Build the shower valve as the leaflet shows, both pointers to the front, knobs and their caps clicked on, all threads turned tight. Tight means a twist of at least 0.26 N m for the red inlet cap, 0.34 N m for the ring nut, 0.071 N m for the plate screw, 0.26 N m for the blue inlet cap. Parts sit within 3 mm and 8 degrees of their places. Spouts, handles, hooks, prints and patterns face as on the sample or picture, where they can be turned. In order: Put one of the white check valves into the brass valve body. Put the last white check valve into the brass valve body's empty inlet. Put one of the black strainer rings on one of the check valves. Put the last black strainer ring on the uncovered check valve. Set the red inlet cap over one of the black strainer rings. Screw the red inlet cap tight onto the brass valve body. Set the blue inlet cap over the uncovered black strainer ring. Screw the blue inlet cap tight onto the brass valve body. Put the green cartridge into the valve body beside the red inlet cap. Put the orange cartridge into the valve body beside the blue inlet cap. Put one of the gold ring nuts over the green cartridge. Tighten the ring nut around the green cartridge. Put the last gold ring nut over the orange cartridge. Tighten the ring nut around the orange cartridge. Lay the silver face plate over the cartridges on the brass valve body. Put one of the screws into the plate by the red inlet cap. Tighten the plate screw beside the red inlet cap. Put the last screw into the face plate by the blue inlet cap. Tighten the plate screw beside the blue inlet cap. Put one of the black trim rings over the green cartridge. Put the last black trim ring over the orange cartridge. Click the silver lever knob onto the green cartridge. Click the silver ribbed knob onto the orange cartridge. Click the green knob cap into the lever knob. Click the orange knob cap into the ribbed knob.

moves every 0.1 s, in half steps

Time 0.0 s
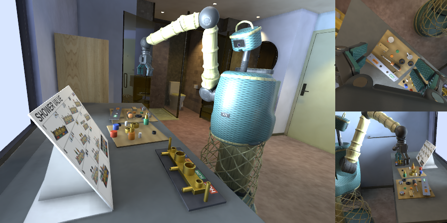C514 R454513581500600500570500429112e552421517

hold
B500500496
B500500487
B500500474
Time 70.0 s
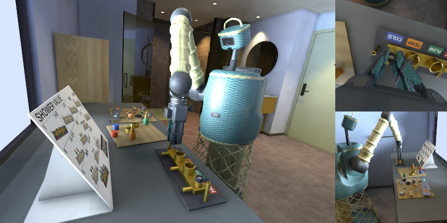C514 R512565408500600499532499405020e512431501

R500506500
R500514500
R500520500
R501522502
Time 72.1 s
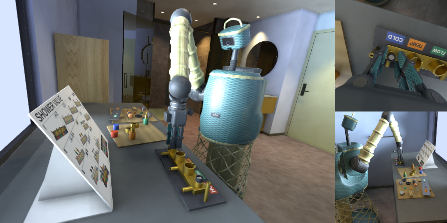C514 R511568408500600499533499405028e512432499

R487446506500490500500
R473436513500482500500
R445434524500474500500e450488566
R420440537500468500500
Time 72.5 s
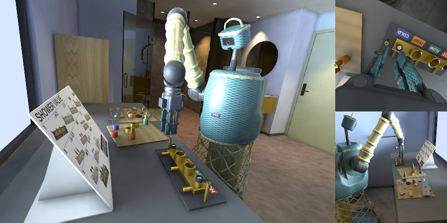C514 R502554412500600499547499412028e506429510

R400460546499464498500
R393480550500464500500e418518573
R391492550501464502500e420526568
R389498551500464500500
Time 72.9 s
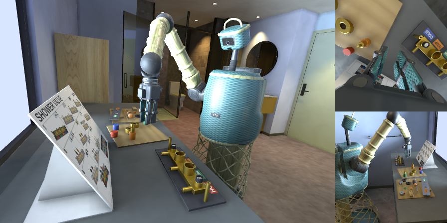C514 R478549423500600499570499428028e488432526

R389498551500464500500
R388500552501464502500e433536564
R390506549501464502500e433540559
R394518547500464500516e437544553
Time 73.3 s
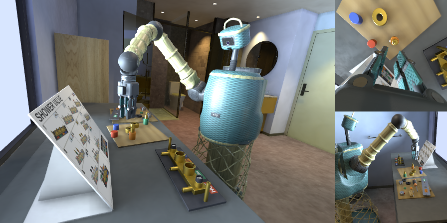C514 R453551435501600498587499450028e472440541

R406540541501464502500e443548539
R430560534501464502500
R456564519501464502500
R478560509501466502500
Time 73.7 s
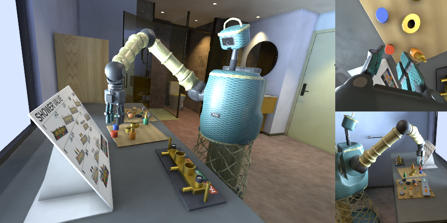C514 R439563441500600499597499476044e461451547

R493546503498472501500
R500528500498478501500
R502512499500488500500
R502504499501496502500
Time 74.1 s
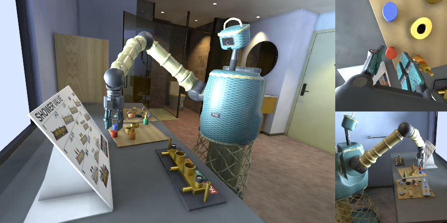C514 R438569442500600499599499489044e457455547

hold
R502498499500500500500
hold
R500500500
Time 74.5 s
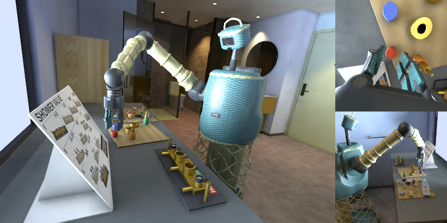C514 R438569442500600499599500490044e458455546

R499506503e495506504
R498512505e495508503
R499522503e494508496
R500526500e494510492
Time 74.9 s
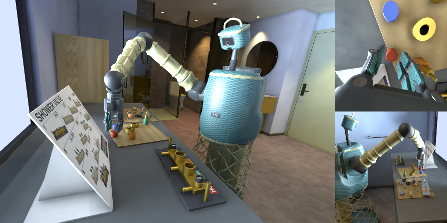C514 R438573442500600499599500490044e456457546

R502524499e496510491
R503520501e496508495
R501512502
R500506500
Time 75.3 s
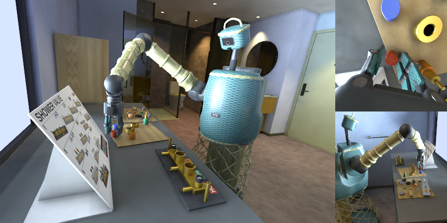C514 R438577442500600499599500489044e455458545

hold
hold
R502498499501502502478
hold
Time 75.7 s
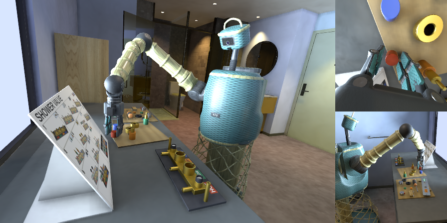C514 R438577442499600499599501489037e456458545

R502498499500500500500
R500500500
hold
hold
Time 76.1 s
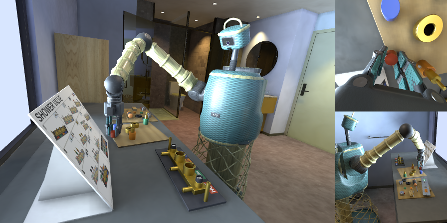C514 R438577442500600499599500489030e456458545

R502482499
R504462498500498500500
R506442495500494500500
R514428487500486500500e510482515
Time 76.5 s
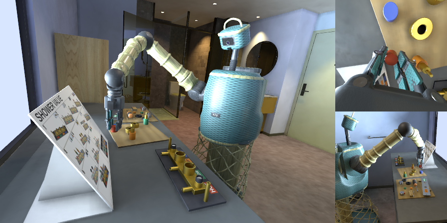C514 R439569442500600499600500491030e457455547

R529416473500480500500e514480506
R548416457500476500500e523476487
R568438438501474502500e526478458
R582462422501474502500e527486436
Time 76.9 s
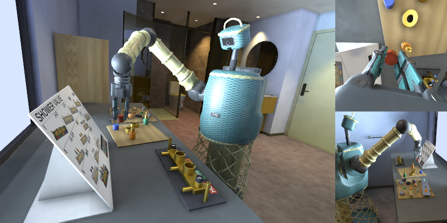C514 R449552433499600499600501509030e462450544

R588488415500474500500e523496424
R589502417499474498500e523502420
R590506419499474498500e525506419
R591508416499472498500e527510418
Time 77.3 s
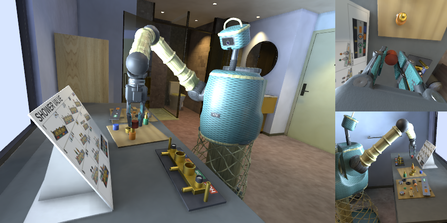C514 R471551412499600499595501531030e468450526

R590508414500472500500e531512416
R592508415500474500500e533514417
R592506415497474499500e536516418
R591506416497474499500e539518419
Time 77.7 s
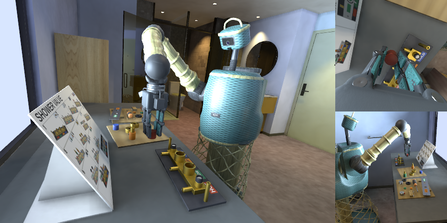C514 R491553393499600499587501550030e476453507

R589506417498474501500e540522418
R591506416500474500500e545526418
R592508415499474498500e549530418
R590508419497474499500e551532422
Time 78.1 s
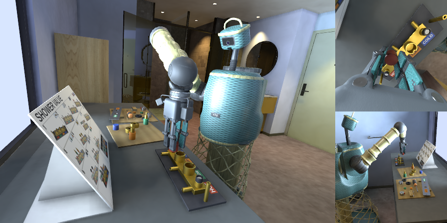C514 R509554377500600500577500564030e486459488

R583510424498474501500e549534427
R577514429498474501500
R562522441497474499500
R546526458497474499500
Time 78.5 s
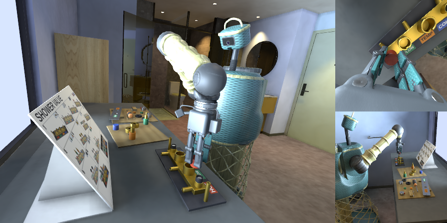C514 R527558360500600499560501580030e497467473

R525524474500478500500
R512520488500484500500
R505512496498490501500
hold
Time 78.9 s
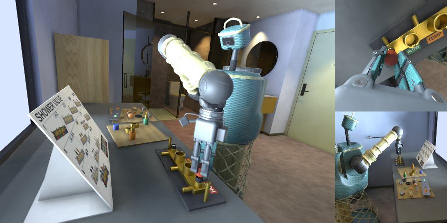C514 R529562357499600498551502586030e499471469

hold
hold
R499506503501500497500
R497512504
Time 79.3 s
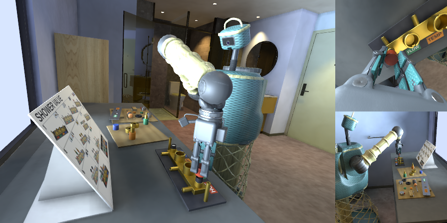C514 R529562358500600499551501586030e499471469

R499522503
R501526502
R501526502e493516495
R500524500
